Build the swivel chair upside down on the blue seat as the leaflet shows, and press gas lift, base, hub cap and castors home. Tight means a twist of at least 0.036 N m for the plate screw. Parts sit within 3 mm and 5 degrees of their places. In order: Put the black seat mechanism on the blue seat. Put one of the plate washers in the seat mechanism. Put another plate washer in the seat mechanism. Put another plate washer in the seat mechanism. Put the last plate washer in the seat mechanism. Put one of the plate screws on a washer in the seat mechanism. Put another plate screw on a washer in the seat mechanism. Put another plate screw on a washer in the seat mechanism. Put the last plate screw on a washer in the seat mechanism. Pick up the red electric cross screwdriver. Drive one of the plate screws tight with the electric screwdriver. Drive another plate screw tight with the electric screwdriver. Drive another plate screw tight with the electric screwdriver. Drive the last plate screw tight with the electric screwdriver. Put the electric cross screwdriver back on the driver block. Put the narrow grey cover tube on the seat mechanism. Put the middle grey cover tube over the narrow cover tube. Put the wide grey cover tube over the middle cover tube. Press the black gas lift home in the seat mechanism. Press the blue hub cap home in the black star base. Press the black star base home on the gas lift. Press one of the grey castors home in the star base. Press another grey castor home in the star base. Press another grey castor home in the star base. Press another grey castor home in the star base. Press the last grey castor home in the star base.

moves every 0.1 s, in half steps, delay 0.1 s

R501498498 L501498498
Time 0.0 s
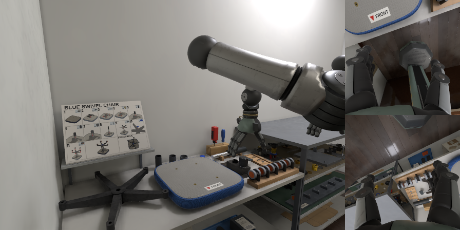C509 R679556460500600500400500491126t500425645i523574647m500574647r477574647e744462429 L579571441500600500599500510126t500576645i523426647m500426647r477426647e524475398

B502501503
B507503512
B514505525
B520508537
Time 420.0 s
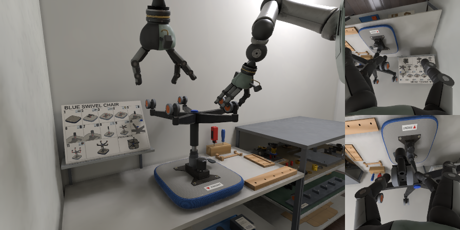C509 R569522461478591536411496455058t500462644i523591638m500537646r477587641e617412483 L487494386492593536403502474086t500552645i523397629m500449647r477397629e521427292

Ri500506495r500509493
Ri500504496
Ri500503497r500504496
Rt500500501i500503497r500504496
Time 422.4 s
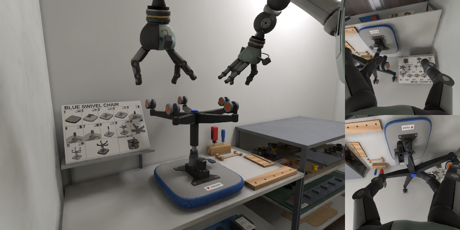C509 R572497455478591536411496455074t500453645i523600631m500545646r477598633e630394475 L487494386492593536403502474086t500552645i523397629m500449647r477397629e521427292

hold
hold
hold
hold
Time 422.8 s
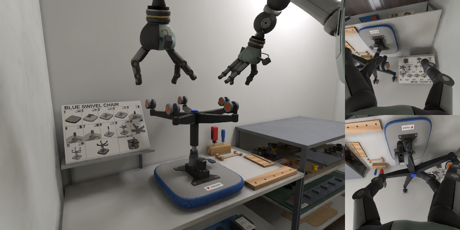C509 R572497455478591536411496455074t500453645i523600631m500545646r477598633e630394475 L487494386492593536403502474086t500552645i523397629m500449647r477397629e521427292

done
